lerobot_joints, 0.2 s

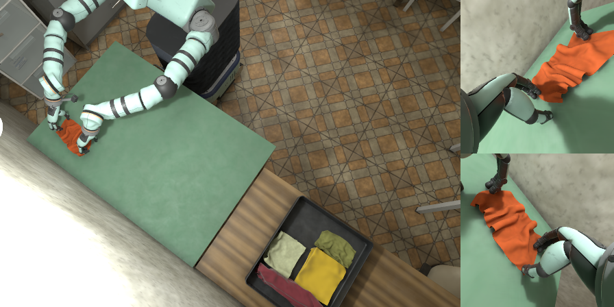R joints 116 38 -78 53 90 -69 60, 809 -79 13, 3 1 -100, 99 11 3, 39, tips 14 13 105, 17 66 105, 3 65 105. L joints 118 38 -83 50 94 -65 55, 815 84 13, 3 -1 -100, -99 14 -3, 39, tips 14 -14 105, 18 -66 105, 3 -66 105. Torso joints 39. Base. Camera 756 781 1245, -20 -15 -97, -57 82 -1
{"right_j1.pos": 116.4, "right_j2.pos": 37.7, "right_j3.pos": -78.5, "right_j4.pos": 52.8, "right_j5.pos": 90.2, "right_j6.pos": -68.8, "right_j7.pos": 59.9, "right_grip.pos": 49, "right_thumb_x.pos": 14.2, "right_thumb_y.pos": 13.5, "right_thumb_z.pos": 104.6, "right_index_x.pos": 17.5, "right_index_y.pos": 65.5, "right_index_z.pos": 105.1, "right_middle_x.pos": 3.4, "right_middle_y.pos": 65.5, "right_middle_z.pos": 105.5, "left_j1.pos": 118.0, "left_j2.pos": 37.7, "left_j3.pos": -82.9, "left_j4.pos": 50.4, "left_j5.pos": 94.3, "left_j6.pos": -64.5, "left_j7.pos": 54.7, "left_grip.pos": 49, "left_thumb_x.pos": 14.4, "left_thumb_y.pos": -14.0, "left_thumb_z.pos": 104.7, "left_index_x.pos": 17.6, "left_index_y.pos": -65.8, "left_index_z.pos": 105.4, "left_middle_x.pos": 3.3, "left_middle_y.pos": -65.9, "left_middle_z.pos": 105.1, "t1.pos": 38.9, "forward.pos": 0.0, "left.pos": 0.0, "turn_left.pos": 0.0}

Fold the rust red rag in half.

{"right_j1.pos": 116.0, "right_j2.pos": 39.2, "right_j3.pos": -78.6, "right_j4.pos": 55.0, "right_j5.pos": 89.6, "right_j6.pos": -68.9, "right_j7.pos": 60.8, "right_grip.pos": 53, "right_thumb_x.pos": 10.6, "right_thumb_y.pos": 9.7, "right_thumb_z.pos": 105.0, "right_index_x.pos": 17.5, "right_index_y.pos": 65.6, "right_index_z.pos": 105.1, "right_middle_x.pos": 3.4, "right_middle_y.pos": 65.5, "right_middle_z.pos": 105.5, "left_j1.pos": 117.8, "left_j2.pos": 39.2, "left_j3.pos": -83.0, "left_j4.pos": 52.3, "left_j5.pos": 94.3, "left_j6.pos": -65.2, "left_j7.pos": 55.5, "left_grip.pos": 55, "left_thumb_x.pos": 10.1, "left_thumb_y.pos": -8.4, "left_thumb_z.pos": 104.7, "left_index_x.pos": 17.6, "left_index_y.pos": -65.9, "left_index_z.pos": 105.4, "left_middle_x.pos": 3.3, "left_middle_y.pos": -65.8, "left_middle_z.pos": 105.1, "t1.pos": 38.3, "forward.pos": 0.0, "left.pos": -0.1, "turn_left.pos": 0.0}
